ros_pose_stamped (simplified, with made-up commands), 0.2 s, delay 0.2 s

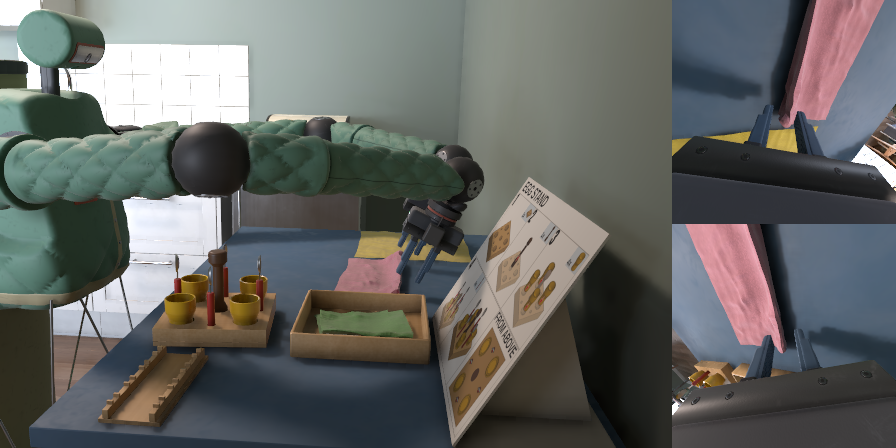R 878 -45 49, -42 -5 -91, 90 10 -42, 30. L 856 152 53, -42 -5 -91, -90 -11 42, 31. Base. Camera 994 -1276 419, -21 95 -22, 98 22 2
right_pose: {position: {x: 0.8781, y: -0.0450, z: 0.0490}, orientation: {x: -0.650, y: -0.728, z: 0.163, w: 0.144}}
right_gripper: {position: 0.0299}
left_pose: {position: {x: 0.8564, y: 0.1516, z: 0.0528}, orientation: {x: 0.730, y: -0.649, z: -0.144, w: 0.159}}
left_gripper: {position: 0.0310}
base: {forward: 0.0000, left: 0.0000, turn_left: 0.000}

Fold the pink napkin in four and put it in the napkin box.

right_pose: {position: {x: 0.8856, y: -0.0421, z: 0.0853}, orientation: {x: -0.687, y: -0.698, z: 0.154, w: 0.128}}
right_gripper: {position: 0.0373}
left_pose: {position: {x: 0.8500, y: 0.1546, z: 0.0876}, orientation: {x: 0.774, y: -0.608, z: -0.124, w: 0.129}}
left_gripper: {position: 0.0384}
